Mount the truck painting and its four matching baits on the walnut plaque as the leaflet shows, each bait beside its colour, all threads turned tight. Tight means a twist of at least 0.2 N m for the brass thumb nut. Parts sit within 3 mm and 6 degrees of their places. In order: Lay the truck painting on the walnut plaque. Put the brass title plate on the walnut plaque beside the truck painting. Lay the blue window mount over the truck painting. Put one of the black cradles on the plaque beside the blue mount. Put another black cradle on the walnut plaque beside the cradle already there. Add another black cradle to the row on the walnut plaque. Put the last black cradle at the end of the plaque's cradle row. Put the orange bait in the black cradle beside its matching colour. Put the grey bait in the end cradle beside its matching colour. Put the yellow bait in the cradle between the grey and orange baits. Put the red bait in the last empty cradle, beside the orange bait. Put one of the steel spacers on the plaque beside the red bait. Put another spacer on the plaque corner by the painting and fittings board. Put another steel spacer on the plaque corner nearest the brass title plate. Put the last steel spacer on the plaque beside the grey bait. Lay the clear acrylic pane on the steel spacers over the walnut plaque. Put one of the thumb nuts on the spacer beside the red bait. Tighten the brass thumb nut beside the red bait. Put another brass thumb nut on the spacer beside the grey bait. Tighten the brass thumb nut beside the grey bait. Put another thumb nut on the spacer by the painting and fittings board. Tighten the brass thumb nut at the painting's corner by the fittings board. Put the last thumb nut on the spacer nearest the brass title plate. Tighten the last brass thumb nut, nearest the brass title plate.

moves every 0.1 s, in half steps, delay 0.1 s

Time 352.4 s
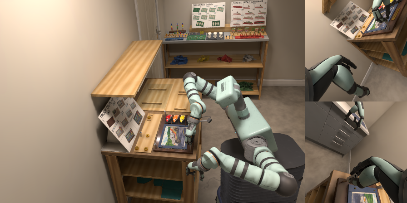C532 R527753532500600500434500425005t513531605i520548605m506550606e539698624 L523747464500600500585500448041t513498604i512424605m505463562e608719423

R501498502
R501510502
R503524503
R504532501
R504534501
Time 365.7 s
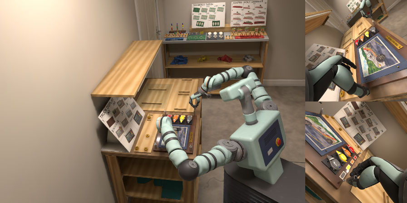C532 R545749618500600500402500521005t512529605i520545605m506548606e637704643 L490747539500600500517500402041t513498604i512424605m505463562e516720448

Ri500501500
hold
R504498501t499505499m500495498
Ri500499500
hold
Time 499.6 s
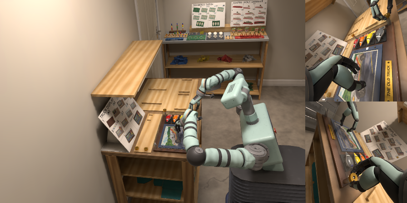C532 R544758618500600500406500466015t507525604i521551605m505554605e627719667 L516758562500600500562500421030t513482605i520439605m505440606e527720469

R500496500500478500500t506508499i499496499m500496499
R500490500502484501500t499500500i500501500m500501500
R500480500t499499500m500501500
R501470498t499499499i500501499m500502499 Lm500497501
R499468498t500497500i500501500m500502500
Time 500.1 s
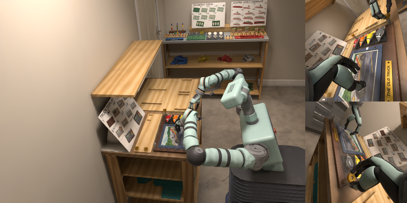C532 R544754619500600501410500456017t507524604i521553605m505555605e627719667 L516758562500600500562500421030t513482605i520439605m505440606e527720469

R499480498t502493500i500507500m500506500 Lt500500499
Rt504492500i499509500m500508500
Rt504494501m500505500
Rt504496500
R499496498 L499512496t500502501i500498501m500494502
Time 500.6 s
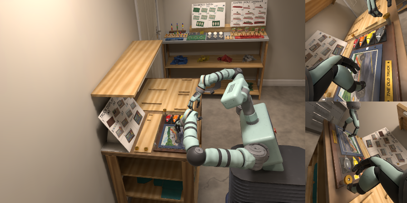C532 R544752618500600501410500457034t511516604i520562605m505563605e626718667 L516758562499600500562500421031t512483604i520439605m505440605e527720469

R491492493t502500500 L497498495500498500500i499497501m500494501
R483486485 L490480493500492500500t500503501m500493501
R476488475 L468462487500478500500
R469490468500498500500 L450454480500462500500m500501500
R463496462 L432466475500448500500i501500500m500503500
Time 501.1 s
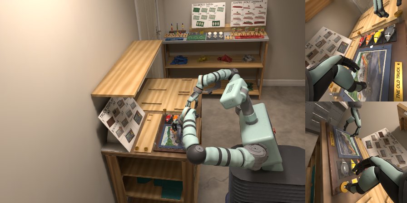C532 R538750614501600501410501456034t513516604i520563605m505563605e617719667 L508752560500600500574500433038t512485605i519436606m505433606e528715469

R456502458e429500492 L419484471500438500500t500499500
R449506454500498500500 L411496469500436500500t500499500
R447508454 L411502469499436502500
R450508455499498502500 L411504469499434502500
R454506458 L414502467499434502500
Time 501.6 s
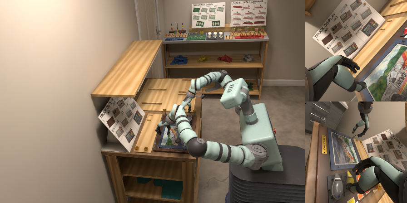C532 R524752602501600501411501454034t513516604i520563605m505563605e597720664 L484750552501600500599499488035t513484605i520436606m505436606e529710477

R459508461 L418504468499438504500
R464510465499498502500 L421510471499442504500
R469510470 L432518475499448502500
R474510474 L443528480499456502500
R479510478 L461534485499470502500
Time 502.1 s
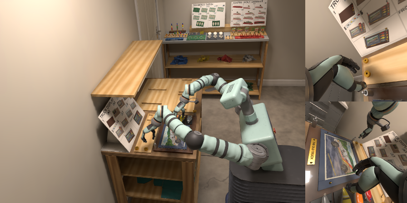C532 R514755593501600500412501453034t513516604i520563605m505563605e584721658 L463755545501600500592499539035t513484605i520436606m505436606e528713492

R484510483 L478538490499482502500
R489510487 L490534493499490502500
R494510490 L497526495499496502500
L501512496
R501500498500498500500
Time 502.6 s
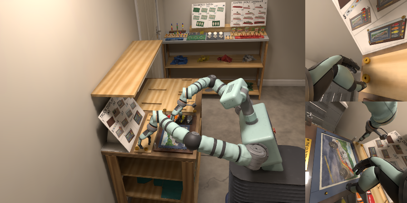C532 R511758591500600500412500453034t513516604i520563605m505563605e581723656 L460763544500600500588500547035t513484605i520436606m505436606e527718495

hold
hold
Rm501501500
L502498499
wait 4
R503498497 L503498497
L504498495
Ri500501500
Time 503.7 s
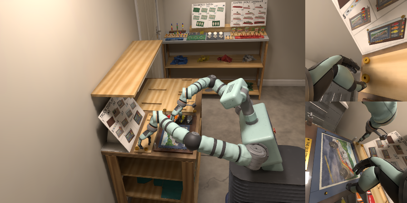C532 R511758591500600500412500453034t513516604i520563605m506563605e581723656 L460763544500600500588500547035t513484605i520436606m505436606e527718494

Rm500501501
hold
hold
R502498499 L502512501
Rm499501500 L501528504
L501528502
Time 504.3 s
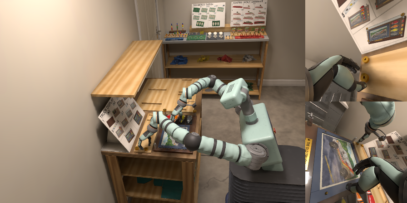C532 R511758591500600500412500453035t513516604i520563605m506563605e581723656 L460766544500600500588500547035t513484605i520436606m505436606e527720495

L502520501
L504508499
hold
L503498497
hold
Rm501500501 Lt500497500i500504500m500504500
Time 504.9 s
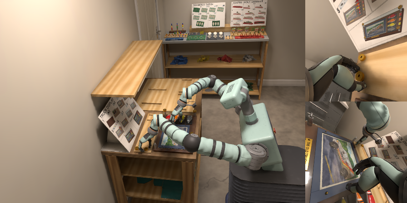C532 R511758591500600500412500453035t513516604i520563605m505564605e581723656 L460769544500600500588500547035t513484605i520436606m505436606e526721495

Lt500495500i500506500m500506500
Lt500495500i500507500m500506500
Lt500495500i500507500m500506500
Lt500495500i500507500m500506500
Lt500495500i500507500m500506500
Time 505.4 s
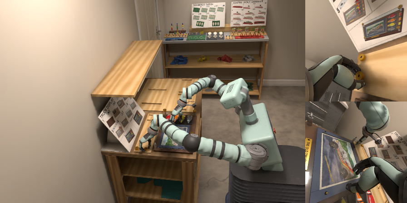C532 R511758591500600500412500453035t513516604i520563605m505563606e581723656 L460769544500600500588500547021t513478605i521445606m505445606e526721495

Lt500500499i499502499m500507499
Lt500495499i499504499m500503499
Lt501487496i498506497m500504497
Lt502481495i499508498m500505497
Rm500500499 L502494499t501485496i499507498
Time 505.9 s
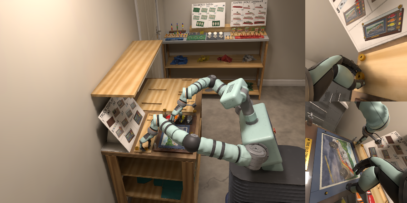C532 R511758591500600500412500453035t513516604i520563605m506563606e581723656 L460769544500600500588500547017t513477604i520447605m505447605e526721495

L505482497t501487497
L507470498499504502500
L513454497499512502500
L522442496500520500500
Rt500499500i500499500 L531442494501528498500
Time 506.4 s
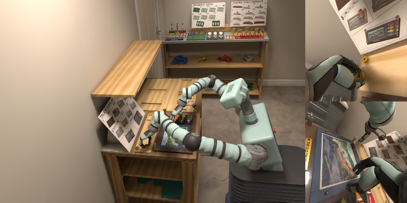C532 R511758591500600500412500453035t513516604i520564605m505563605e581723656 L462760544499600499592501539017t512477605i520447606m506447605e527716491

L535446495501532498500t502485496i498509498
L535454495501532498500t502484495i498509497m499507497
L532462497500530500500t502482494i498510496e504486464
Ri499500501 L528470496500528500500e505492468
L524480496501524498500e504498472
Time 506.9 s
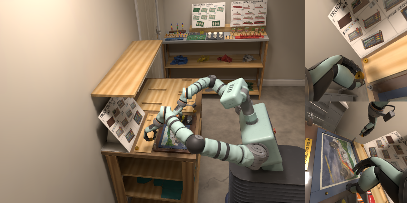C532 R511758591500600500412500453035t513515604i520563605m505563605e581723656 L471749543499600500599501511017t513476604i520447606m505448605e529710479

L521492498501520498500t501485496m500506498
L517500499501516498500t501487496i499509497m500505498
L511512497501510498500t501488497i499508498
Ri501500499 L507516498500506500500
L504508499
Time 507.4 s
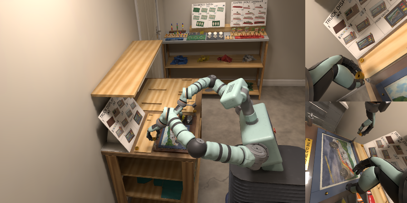C532 R511758590500600500412500453035t513515604i520563606m505563605e581723656 L474751543500600500600500497017t512477604i520447606m505447605e529712474

Ri501501499 L502500499
L502498499501500498500
Ri500501500
L502496499
Rt500500501i500500501m500500501
hold
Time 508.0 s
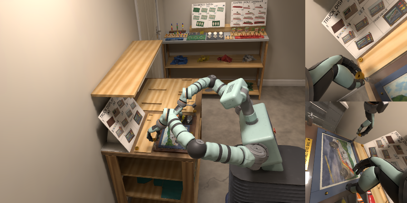C532 R511758591500600500412500453035t513515605i520563605m505563605e581723656 L474751543501600500600499497017t512477605i520447606m505447605e529712473

hold
L502502499
L501508496501500502500
Ri499499500 L501510496
Rt500500499 L501510498
L502512499
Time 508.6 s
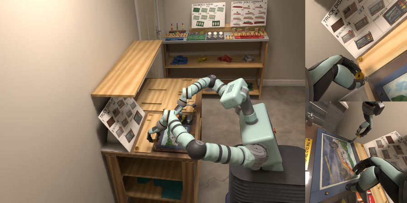C532 R511758590500600500412500453035t513515605i520563606m505563605e581723656 L474754543500600500600500497017t512477605i520447606m505447605e528713473

Ri500500499 L502512499
Rm500501500 L502508499
L502506499t502486496
L501504498t501487497m500504499
Ri500500501 Lt501487496
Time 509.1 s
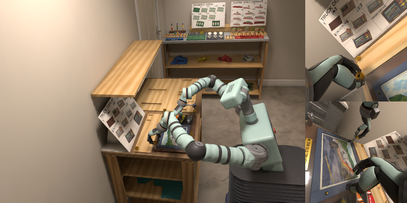C532 R511758591500600500412500453035t513515604i520563605m505563605e581723656 L474757543500600500600500497017t512477605i520447606m505448605e528714472

L501498498t502485495i498508497
Lt502483495i498509497m500505498
Lt501487496i499507498m500504498
Lt500495499i500502499m500501499
Lt500501500i500499500m500499500
Lt500501500i500498500m500498500
Ri501501500m500499500 Lt500502500i500498500m500498500
Ri501501499 Lt500502500i500497500m500497500
Lt500505500i500493500m500493500
Li500494500
